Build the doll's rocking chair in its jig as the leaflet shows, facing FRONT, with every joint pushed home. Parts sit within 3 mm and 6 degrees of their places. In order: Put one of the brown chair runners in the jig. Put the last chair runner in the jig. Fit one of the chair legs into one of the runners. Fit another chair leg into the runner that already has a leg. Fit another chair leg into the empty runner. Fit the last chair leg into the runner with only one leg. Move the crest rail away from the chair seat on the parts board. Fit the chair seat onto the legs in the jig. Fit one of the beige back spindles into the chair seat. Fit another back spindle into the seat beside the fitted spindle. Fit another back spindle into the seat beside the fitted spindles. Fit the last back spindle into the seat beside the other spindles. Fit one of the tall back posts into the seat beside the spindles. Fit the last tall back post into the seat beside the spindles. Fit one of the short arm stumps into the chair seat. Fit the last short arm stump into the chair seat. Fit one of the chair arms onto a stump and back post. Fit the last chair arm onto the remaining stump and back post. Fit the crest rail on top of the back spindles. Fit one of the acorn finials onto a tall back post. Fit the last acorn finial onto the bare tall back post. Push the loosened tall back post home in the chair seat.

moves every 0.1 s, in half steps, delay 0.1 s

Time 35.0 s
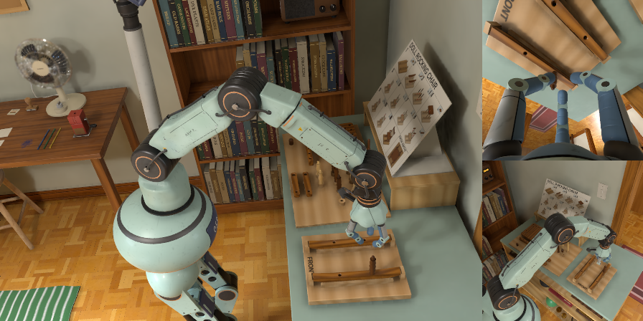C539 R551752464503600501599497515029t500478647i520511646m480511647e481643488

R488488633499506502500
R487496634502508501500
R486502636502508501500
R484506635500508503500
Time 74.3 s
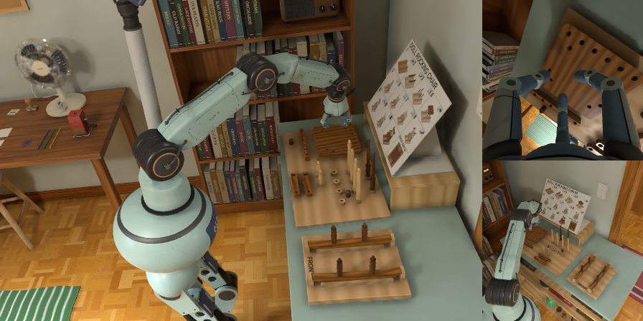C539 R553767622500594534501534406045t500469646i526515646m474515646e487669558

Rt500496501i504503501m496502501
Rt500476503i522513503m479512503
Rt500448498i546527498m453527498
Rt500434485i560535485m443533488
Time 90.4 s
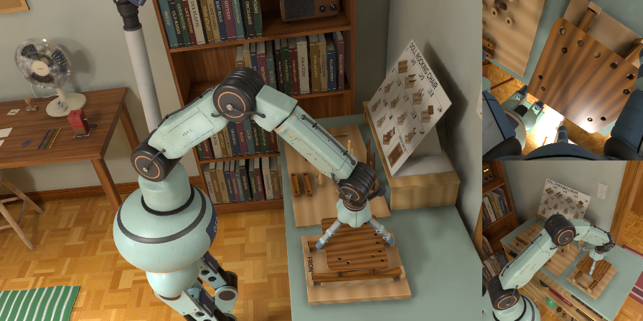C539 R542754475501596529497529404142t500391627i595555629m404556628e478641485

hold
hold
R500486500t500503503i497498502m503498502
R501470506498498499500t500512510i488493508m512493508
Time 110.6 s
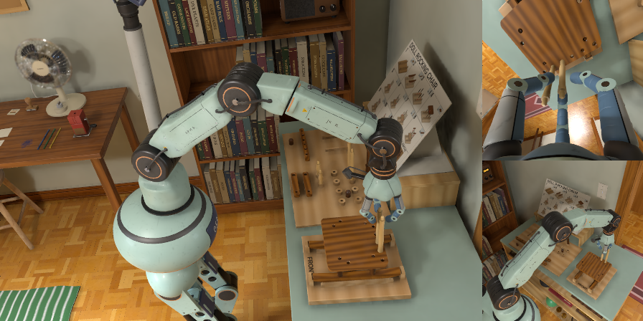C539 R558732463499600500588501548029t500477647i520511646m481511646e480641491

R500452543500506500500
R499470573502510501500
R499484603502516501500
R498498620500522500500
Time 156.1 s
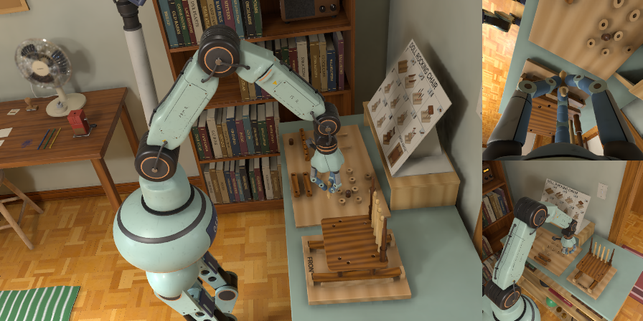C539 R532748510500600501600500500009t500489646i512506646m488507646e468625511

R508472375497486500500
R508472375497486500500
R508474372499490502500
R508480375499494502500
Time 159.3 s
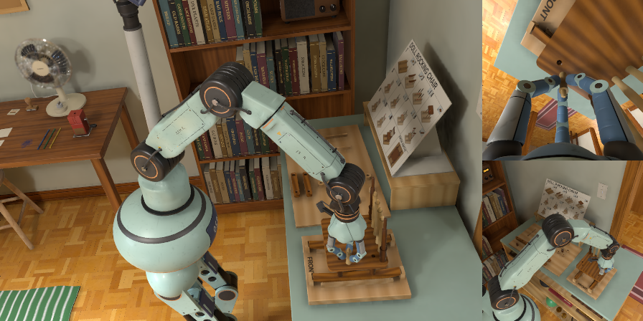C539 R535751448502600499599498514013t500487647i514507647m486508647e472636483

Rt500493500i505503500m495503500
Rm499501500
Ri499500500
hold
R500492500
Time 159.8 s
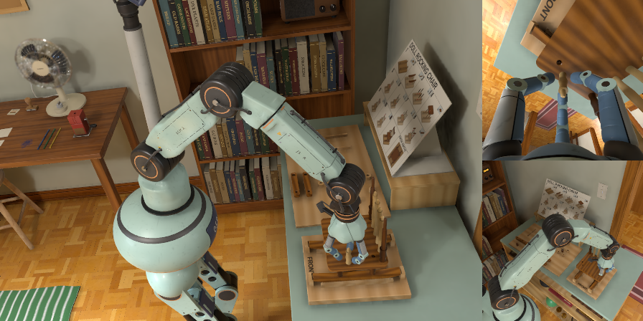C539 R535751448502600499599498514030t500477646i520511646m480511646e472636483

R500476500
R500462503
R501456508
R501458528
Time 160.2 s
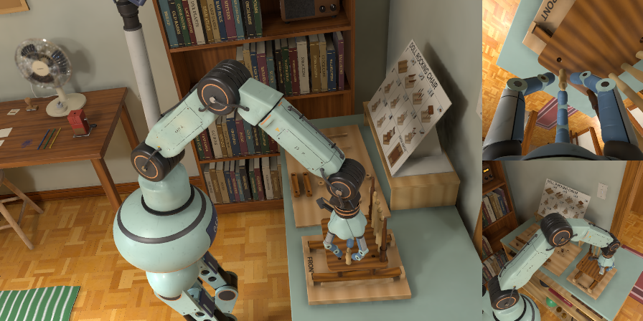C539 R535747448502600499599498514029t500477646i519511646m480511646e471634484

R504464556
R505474588
R503488611502498501500
R500498624
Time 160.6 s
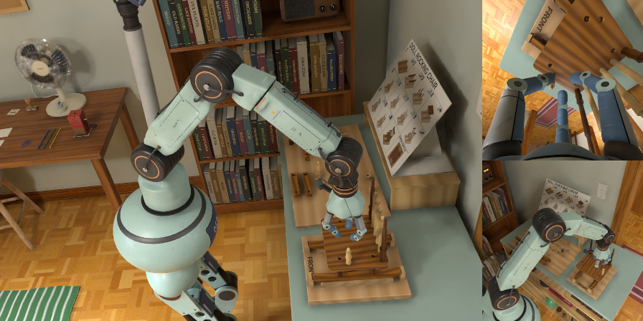C539 R536739460502600499599498514029t500477646i519511646m480511646e467628491

R496508626
R492514625502498501500
R491520627
R490522624502498501500
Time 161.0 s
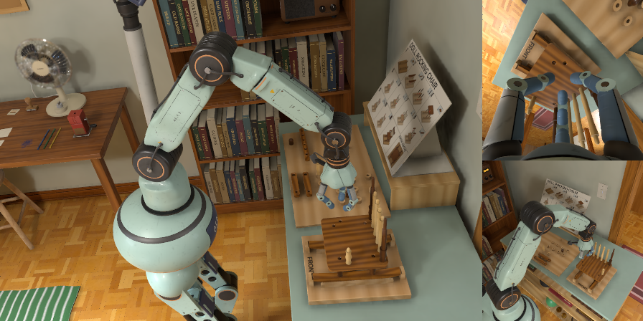C539 R535740488501600499599499516029t500477646i519511646m480511646e466624503

R490524624
R490526624502498501500
R490528624
R491532622503498500500
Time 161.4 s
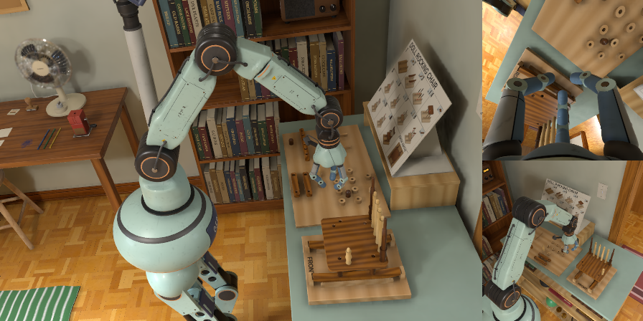C539 R533745516501600499599500517029t500477646i519511646m480511646e467624514

R491534622
R493536621502498501500
R493538621
R493536611
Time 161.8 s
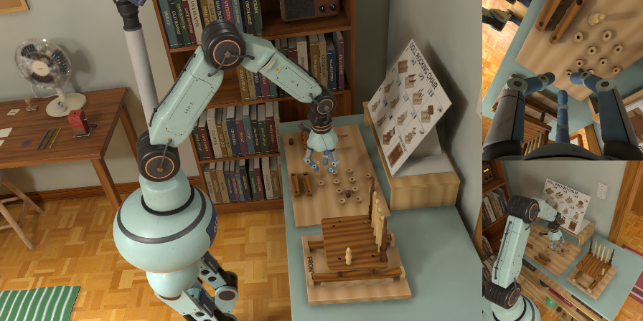C539 R532752543500600499598500519029t500477646i519511646m480511646e471629527

R494534599
R494532579
R496528558
R497526536
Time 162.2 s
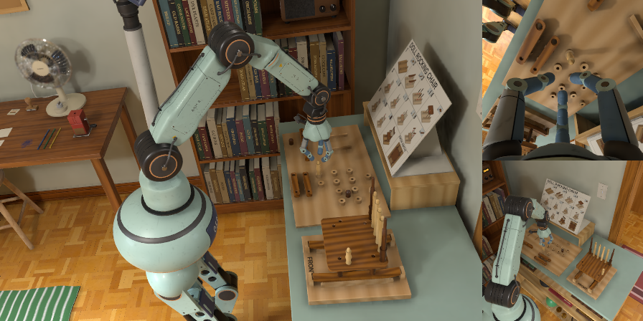C539 R530760565500600499598500519029t500477646i519511646m480511646e474635539

R499526514
R500520503
hold
hold
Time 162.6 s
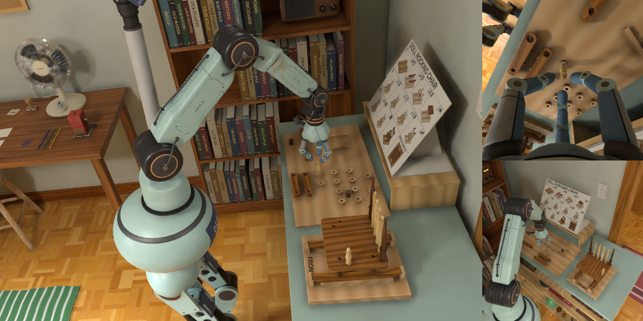C539 R530765570500600500598500519029t500477646i519511646m480511646e476639542

hold
R500510500
R500524500
R503536500503498500500
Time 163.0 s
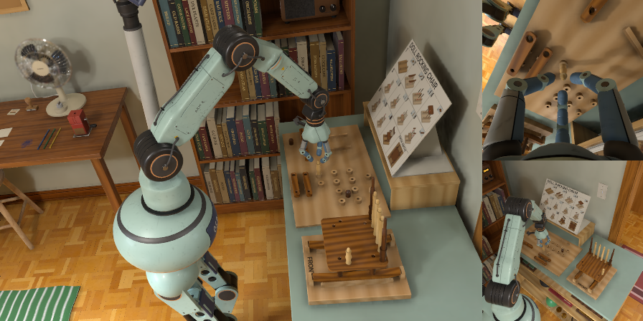C539 R530766570500600500598500519029t500477646i519511646m480511646e476639542

R503540500
R500534500500500500500
R500524500
R500512500
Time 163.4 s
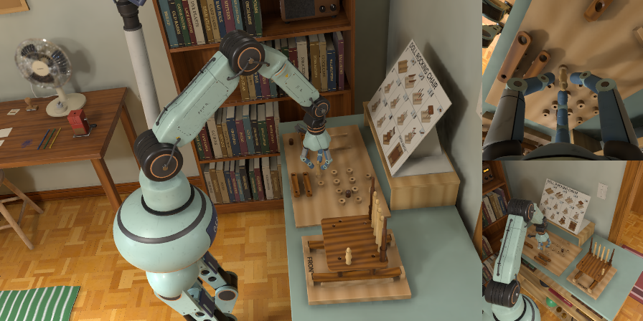C539 R530774570500600501598500519029t500477646i519511646m480511646e480644544

hold
R500500500
hold
Rt500504500i496498500m504498500
hold
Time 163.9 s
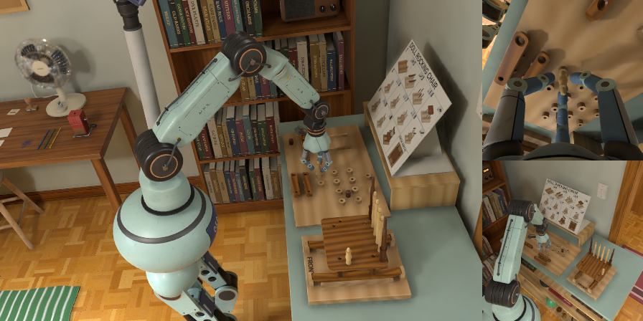C539 R530776570500600501598500519029t500477646i519511646m480511646e481645544

Rt500504500i496498500
Rt500504500i496497500m504498500
Rt500504500i496498500m504498500
Rt500504500i496497500m504498500
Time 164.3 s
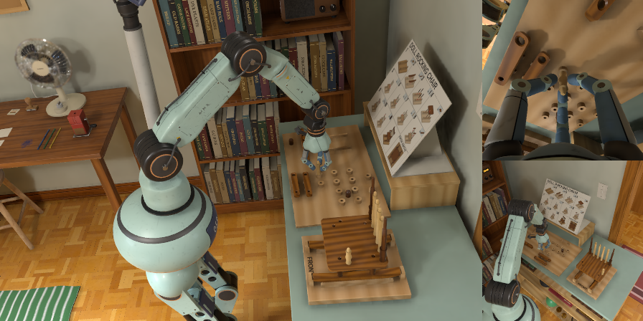C539 R530776570500600501598500519018t500483646i515509646m485509646e481645544

Rt500504500i496498500m504498500
Rt500504500i496497500m504497500
Rt500501500i499499500m501499500
Rt500504497i493496496m506496496
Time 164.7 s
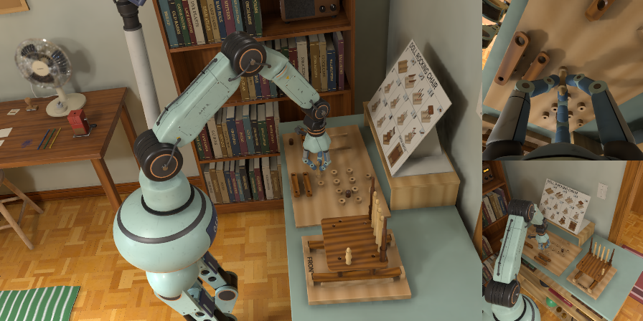C539 R530776570500600501598500519012t500486647i512507647m488507647e481645544

Rt500509495i487493492m512493492
Rt500513493i484491489m516491489
R500496500t500512494m515492491
R500482500
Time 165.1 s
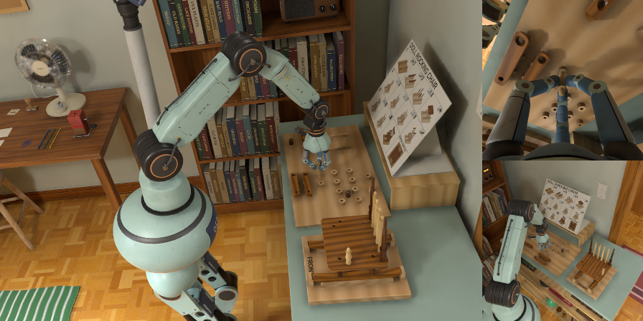C539 R530776570500600501598500519009t500487646i510506646m489506646e481645544

R498466499i486492491
R499456494
R499450484
R502448458
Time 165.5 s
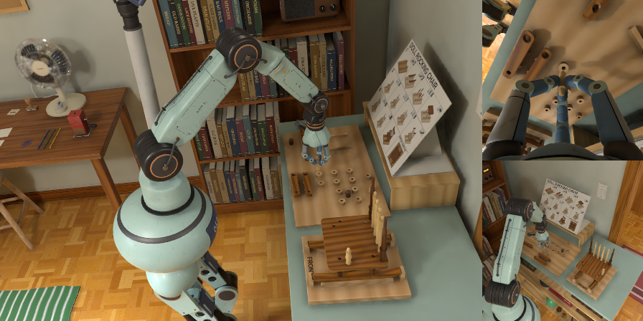C539 R530768569500600501598499519009t500487646i510506646m489506646e478641542

R503446427
R509450401500502500500
R513452381
R513456376499502502500
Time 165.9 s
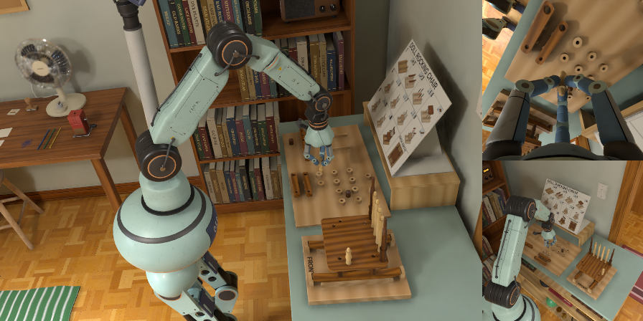C539 R531757551501600501598499518009t500487646i510506646m489506646e473632533

R515458373
R514460374499502502500
R514462371498504499500
R511468372
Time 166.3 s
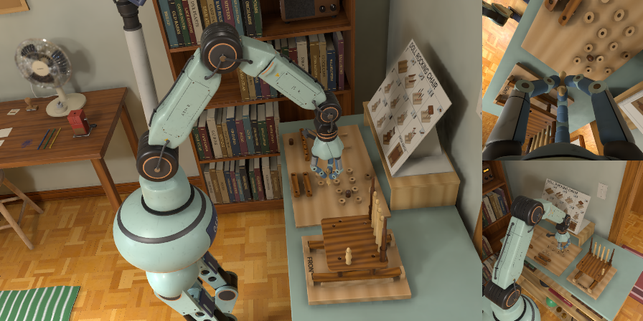C539 R534747523500600502599499517009t500487646i510506646m489506646e469626518

R508472372
R507478384499502502500
R506484401
R503496424
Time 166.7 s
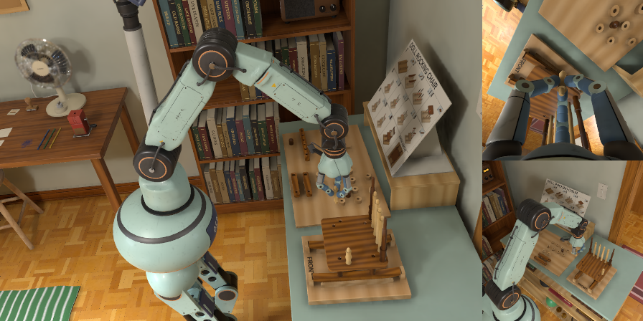C539 R536741496501600502599499515009t500487646i510506646m489506646e467624507

R500506447
R501516473
R500520490
R501514498
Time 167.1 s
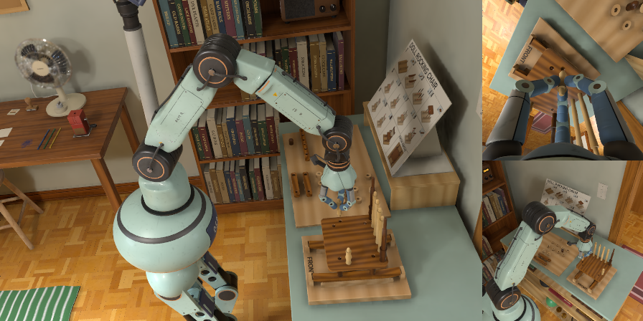C539 R536743486500600501599500515009t500487646i510506646m489506646e468626501

R502506501498500499500
hold
hold
R502508501498500503500
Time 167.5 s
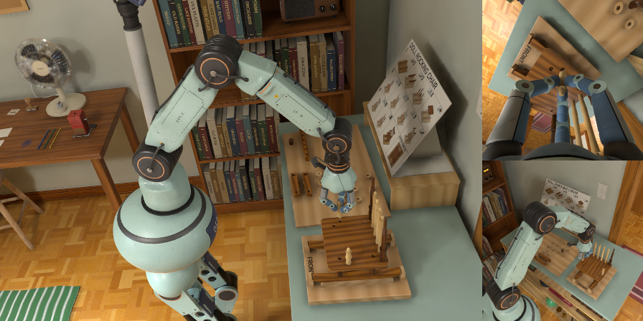C539 R536745486501600501599499515009t500487646i510506646m489506646e469627501

R503516502496500505500
R503516502498500503500
R503512500
R500514500i486491491m515493492
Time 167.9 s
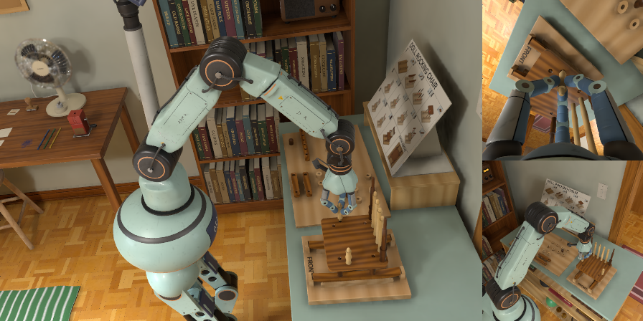C539 R536747487498600499599502515009t500487646i510506646m489506646e471628502

R500516500
R500514500
R500510500
R500506500
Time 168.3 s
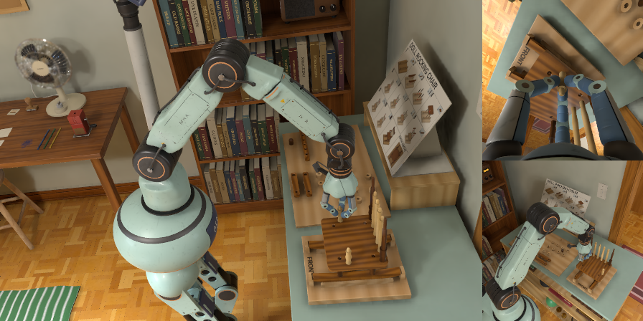C539 R536751487498600499599502515009t500487646i510506646m489506646e472630501

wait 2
Rt500506497i493495496m508496496
Rt500499500i499500500m501500500
Rt500498500i502501500m498501500
Rt500496500i503502500m496502500
Rt500490500i510506500m491505500
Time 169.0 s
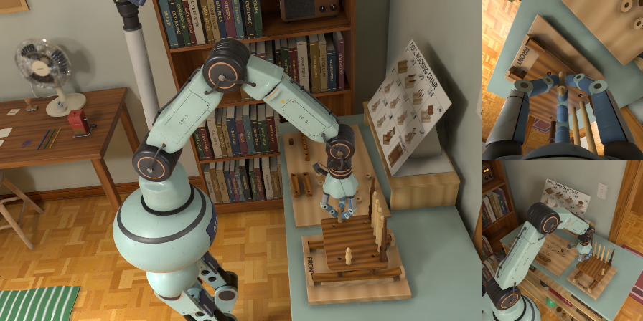C539 R536751487498600499599502515013t500485646i512507646m487507646e473630501

Rt500486500i513508500m487507500
Rt500490500i511506500m490506500
Ri506503500
Rt500499501
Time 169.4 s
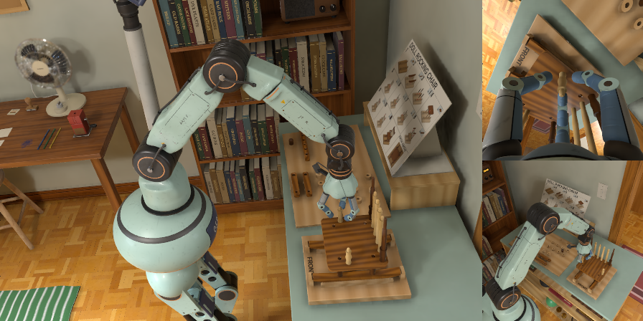C539 R536751487498600499599502515038t500472646i523513646m476513646e473630501

Rm500500501
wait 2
R500492500
R500476500
R499458502
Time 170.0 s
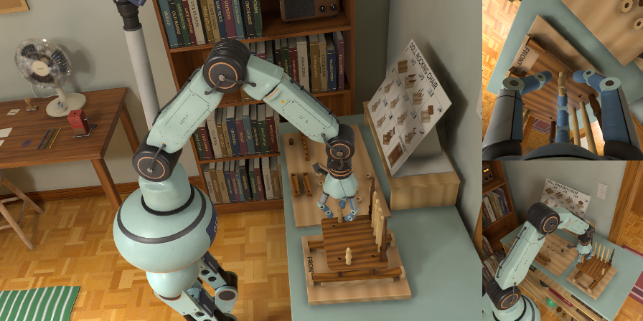C539 R536750487498600499599502515040t500472647i524514646m476514647e472630501

R499446504
R495448519
R487462540500502500500
R478484564
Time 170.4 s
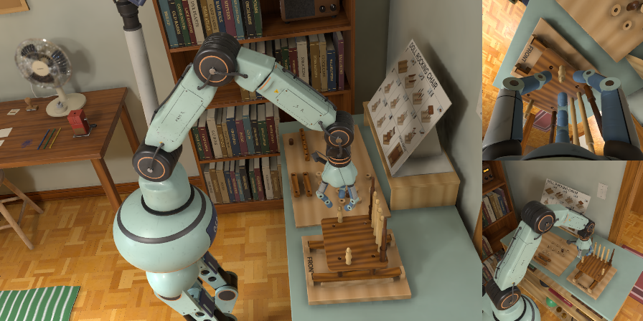C539 R536740488499600499599501515040t500472647i524514646m476514647e467625503

R470506585502504501500
R464528599502506501500
R460544603500506500500
R455556607501508498500
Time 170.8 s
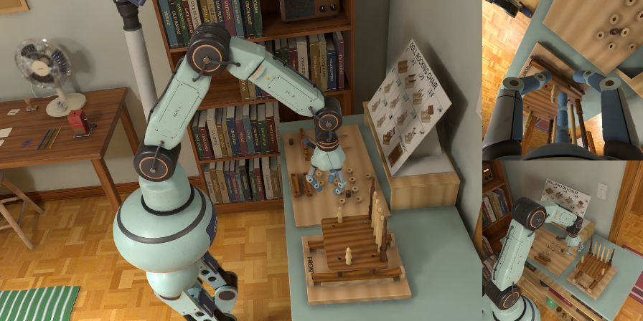C539 R530740506499600499599501512040t500472647i524514646m476514647e463622510

R456560605503508500500
R456564603503508500500
R456568603503508500500
R457568598503506500500
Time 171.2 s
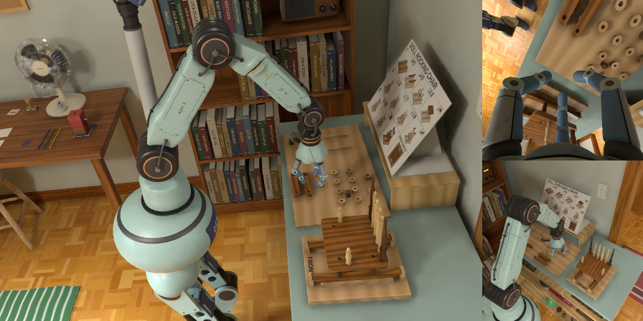C539 R520754530499600499600501506040t500472647i524514646m476514647e465623521

R459566592503504500500
R464566579501504498500
R472564559
R482554537
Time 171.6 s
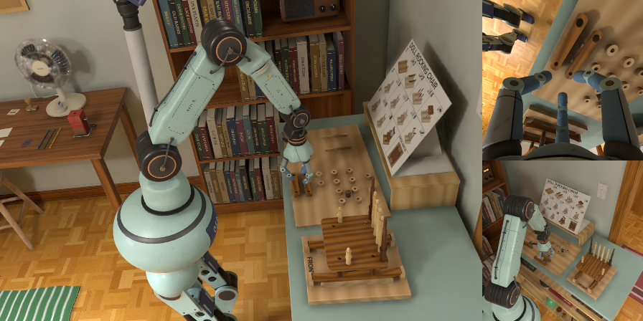C539 R511768550500600499600500502040t500472647i524514646m476514647e470630533

R492540514503500500500
R499526502
R501512498
hold
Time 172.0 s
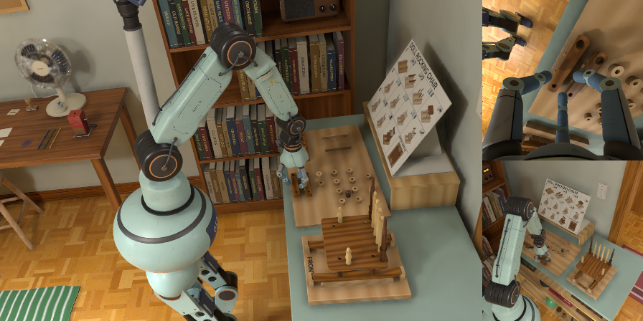C539 R509778555500600500600500502040t500472647i524514646m476514647e475636538

hold
R500512500
R500526500
R500530500
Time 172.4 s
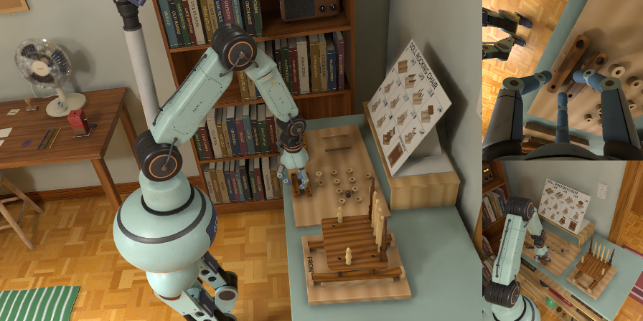C539 R509779555500600501600500502040t500472647i524514646m476514647e476637538

R500526500501500498500
R500514500
hold
R500500500
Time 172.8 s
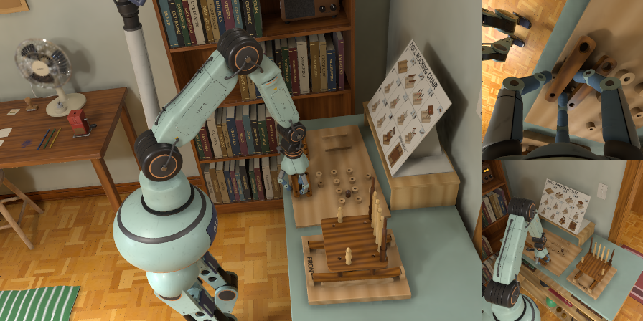C539 R509784555500600501600500502040t500472647i524514646m476514647e479640539

hold
Rt500506500i497498501m505497500
R502500501
Rt500506500i496498501m505497500
Rt500506500i495498500m505497500
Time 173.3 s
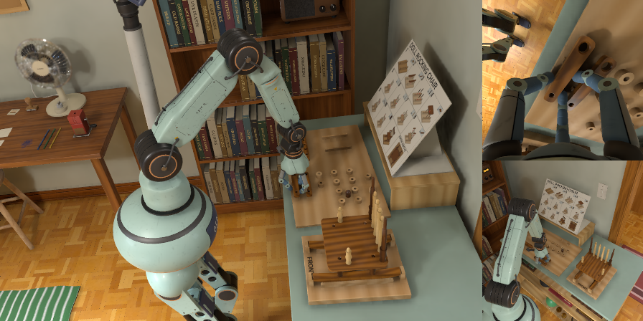C539 R509784555501600501600499502032t500477647i522512647m479512647e479641539

Rt500501499i494497499m501499499
R501500498i494496499
Rt500500499i495496499
R500500500i498498500
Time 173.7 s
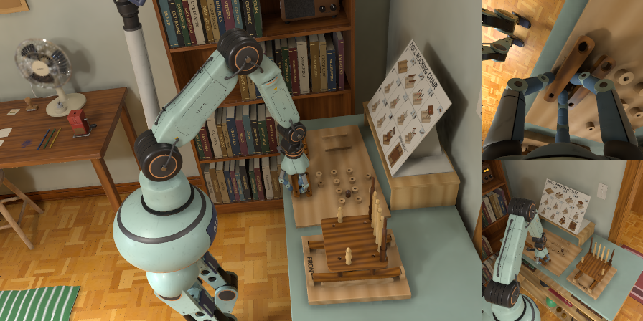C539 R509784555501600501600499502028t500476647i517511647m481512647e479641539

Rt500505498i498498498m504497498
Rt500509497i494495497m509494497
R500498500i494495496
R500484500m505495498
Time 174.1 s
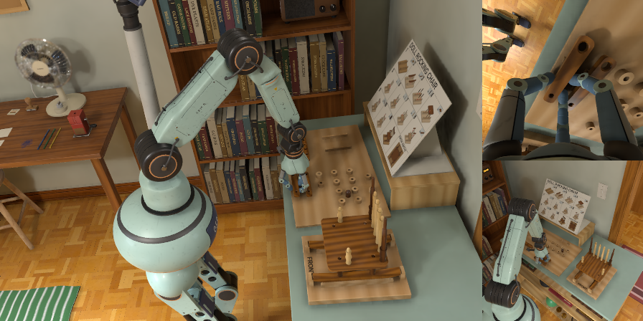C539 R509784555501600501600499502023t500477647i514510646m485510645e479641539

R501466498i497495498m501496499
R501450493500502500500i497495498m502496498
R503438482500506500500
R513430457500512500500
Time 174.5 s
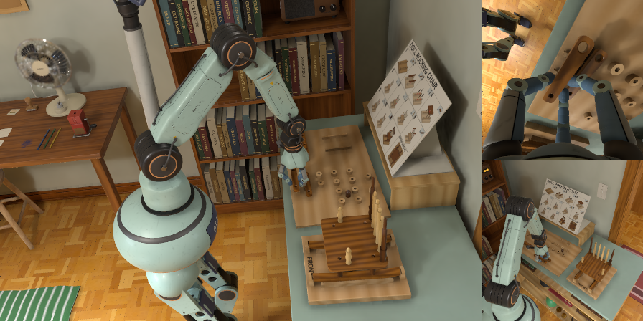C539 R510776554501600501600499501020t500477647i512510645m487510645e475636537

R520426432500520500500
R526426414499528502500
R527430410500536503500
R528432408500542500500
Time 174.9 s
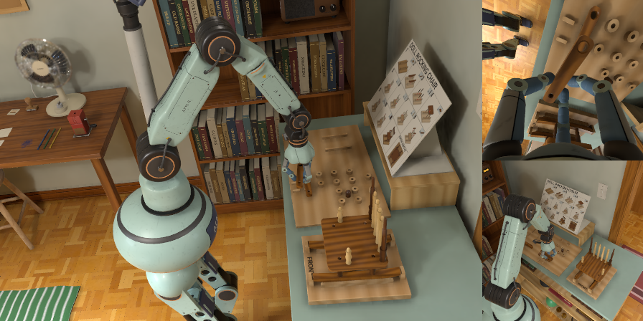C539 R514760538501600501599499483020t500477647i512510645m488510644e467625526

R528434408500546500500
R529436411500548500500
R529438411500552500500
R529440411500554500500
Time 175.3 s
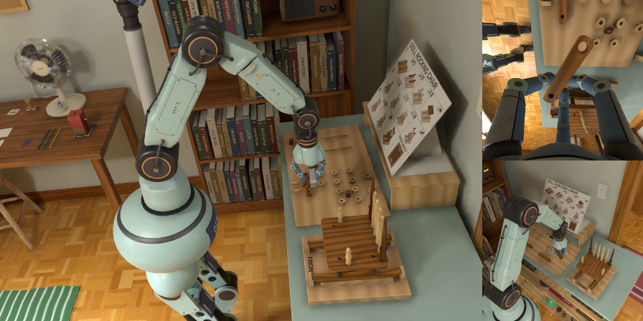C539 R520745518502600502586500450020t500477647i512510645m488510644e459619515

R527442412499552502500
R527442412499552502500
R529442411502554501500
R530442409502554501500
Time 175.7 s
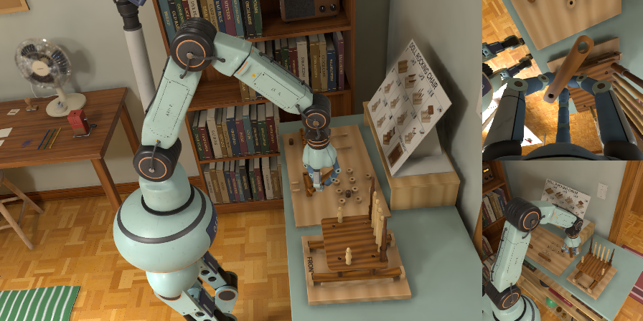C539 R526732498502600503559501419020t500477647i512510645m488510644e455617508

R530444409500550500500
R531444405500548500500
R530446402500544500500
R531452400500538500500
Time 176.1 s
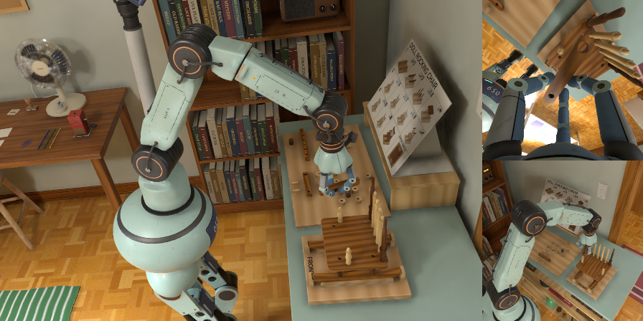C539 R533719477503600503524502403020t500477647i512510645m488510644e455618501

R533458399500534500500
R530466402499526502500
R526478414499518502500
R520492435500510500500
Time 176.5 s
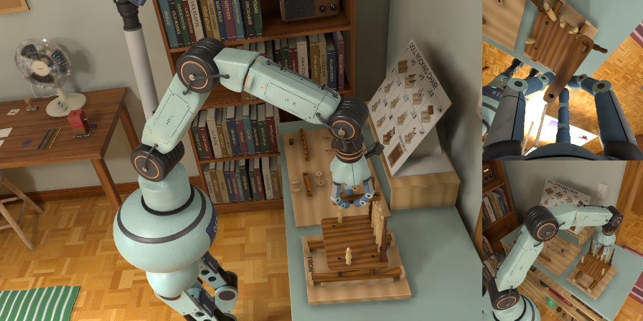C539 R539710455503600503501503400020t500477647i512510645m488510644e461623492

R515502454
R508514476498502499500
R503520492
R499514502
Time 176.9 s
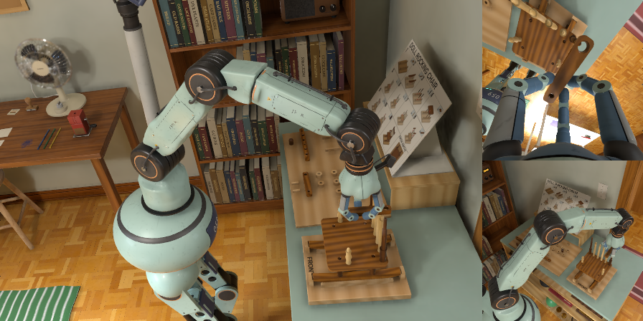C539 R542712446503600503497503400020t500477647i512510645m488510644e465628486

hold
hold
hold
R501506498504498498500
R502512497508498496500
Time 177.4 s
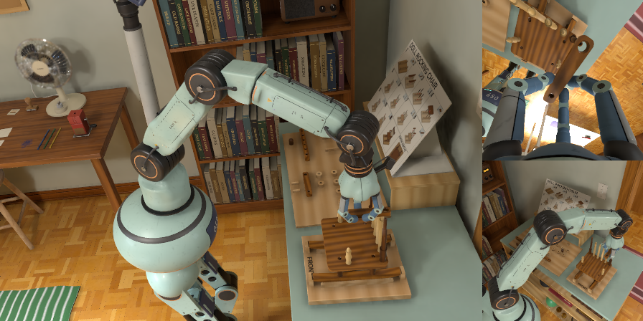C539 R542713447503600503497503400020t500477647i512510645m488510644e465628486

R502516497
R501518498504500498500
R500520500
R500526500
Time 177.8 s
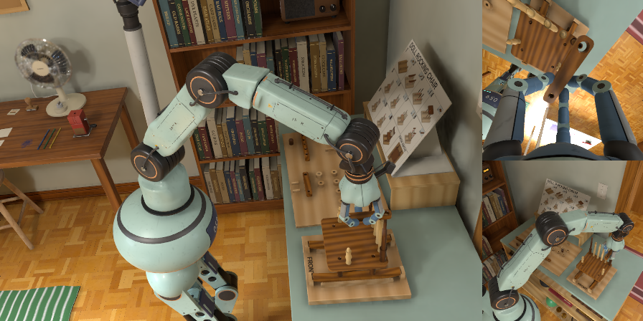C539 R542716446505600507498507400020t500477647i512510645m488510644e466629484

R500538500
R500550500
R500560500
R500564500
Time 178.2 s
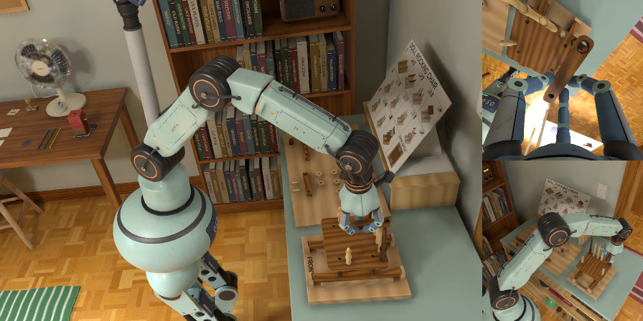C539 R542724446505600508498508400020t500477647i512510645m488510644e468631483

R500562500
R500556500
R500544500
R500534500
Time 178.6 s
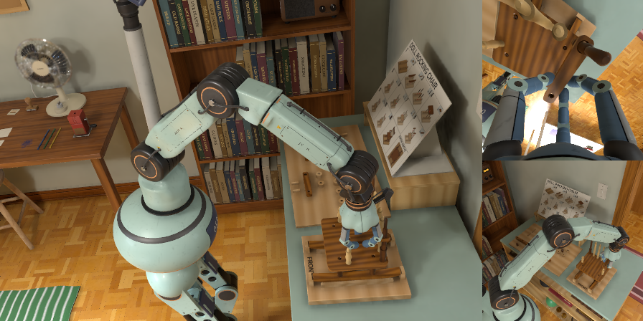C539 R542738446505600508498508400020t500477647i512510645m488510644e471635481

R500526500
R500522500
R500518500
R500514500
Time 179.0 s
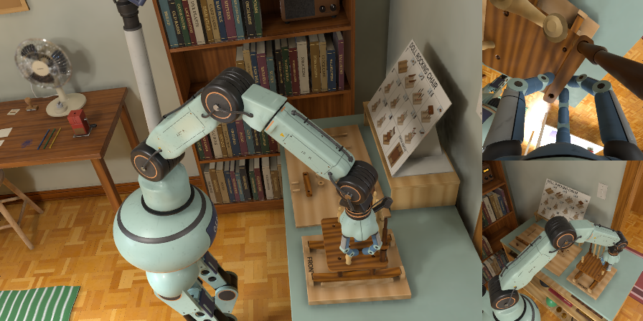C539 R542745446505600508498508400020t500477647i512510645m488510644e473638480

R500508500
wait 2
Rt500504498i499498499m501498499
Rt500499500i500499500m500500501
Rt500498500i502501500m498501500
Rt500496500i504502500m496502500
